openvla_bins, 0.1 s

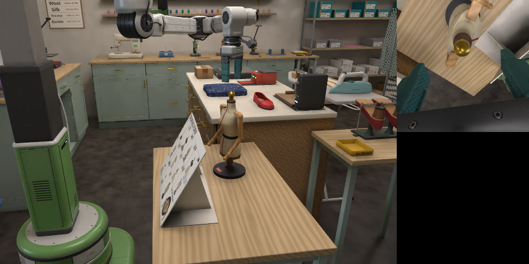R 133 -220 1233, 1 94 35, -55 30 -78, 94. Base. Camera 654, -1 -94 -35

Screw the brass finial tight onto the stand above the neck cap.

done
